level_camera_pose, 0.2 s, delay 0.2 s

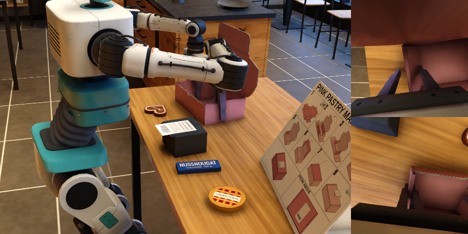R 176 683 1470, 13 99 6, -41 0 91, 9. L 86 681 1696, 0 100 0, 42 0 -91, 62. Base. Camera 1511, 1 43 90, 100 -1 0
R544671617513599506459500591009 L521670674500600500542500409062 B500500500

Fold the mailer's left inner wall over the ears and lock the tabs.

R544672617513599506459500591000 L522669674500600500542500409023
